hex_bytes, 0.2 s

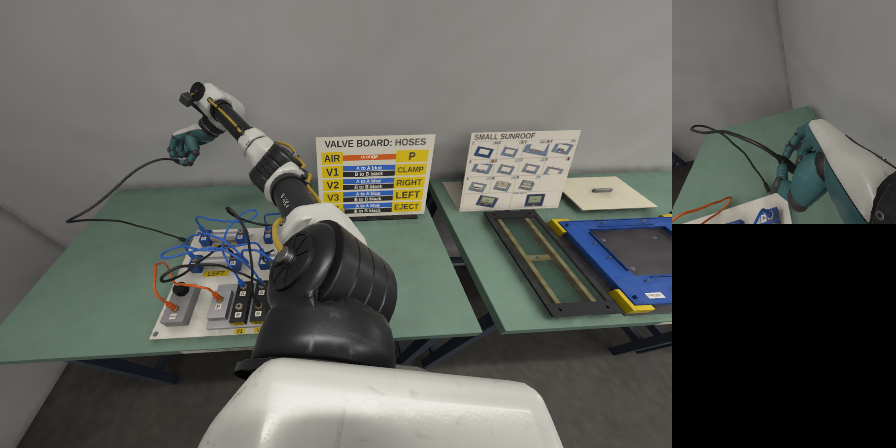R -463 400 574, -33 70 -63, -89 -1 46, 2, tips 18 34 106, 19 57 107, 6 46 62, -10 43 56, -23 42 51. Base. Head -85 49. Camera 680, 0 76 65, 100 0 0

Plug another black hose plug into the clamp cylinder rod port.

6C972782380E8487F5FFF800800800800800800800800800800800800800800800800800800800800
